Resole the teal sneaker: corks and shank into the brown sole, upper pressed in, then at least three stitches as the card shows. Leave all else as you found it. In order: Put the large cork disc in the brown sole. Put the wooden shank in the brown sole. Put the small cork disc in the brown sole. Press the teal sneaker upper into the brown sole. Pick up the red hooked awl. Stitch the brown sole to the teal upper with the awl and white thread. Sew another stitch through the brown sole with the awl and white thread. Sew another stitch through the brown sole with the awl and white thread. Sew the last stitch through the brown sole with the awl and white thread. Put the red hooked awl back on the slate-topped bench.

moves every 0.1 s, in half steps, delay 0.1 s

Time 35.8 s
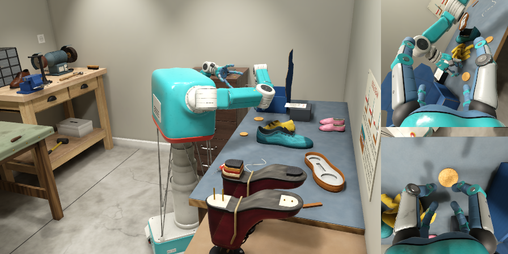C521 R587645692501600500592499540043t500471623i528500623m500528623r472500623e576608622 L549606715559516421420511442126t500573623i573500623m500427623r427500623e476654772

Rt500498500i503500500m500503500r497500500
R497504502t500490500i510500500m500511500r489500500
R496512505t500489500i511500500m500511500r488500500
R496520508m500509500r491500500
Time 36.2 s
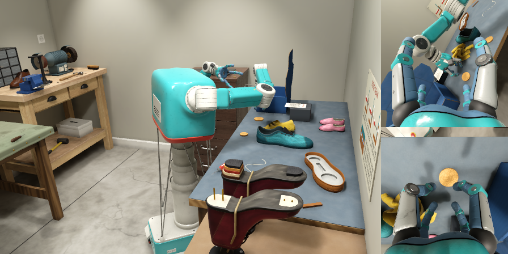C521 R587645692501600500592499540050t500468623i532500623m500532623r468500623e576608622 L549606715559516421420510442126t500573623i573500623m500427623r427500623e476654772

R494524509t500496500
R494524509
R495524511
R495524511500498500500
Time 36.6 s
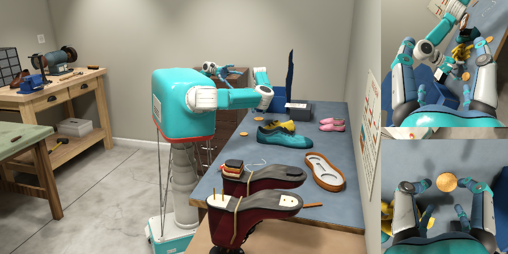C521 R586651694501600500592499540067t500460623i540500623m500540623r460500623e575611624 L549606715559516421420510442126t500573623i573500623m500427623r427500623e476654772

R494520509
R496512505
hold
hold
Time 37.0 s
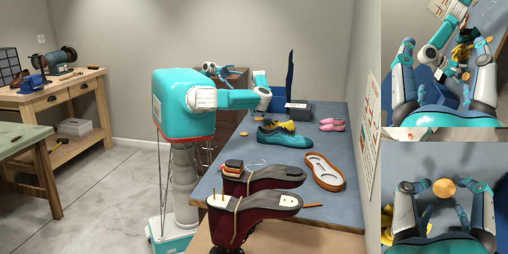C521 R586656696501600500591499540067t500460623i540500623m500540623r460500623e573613625 L549606715559516421420510442126t500573623i573500623m500427623r427500623e476654772

hold
R499510498499500503500
R501524497
R501526497
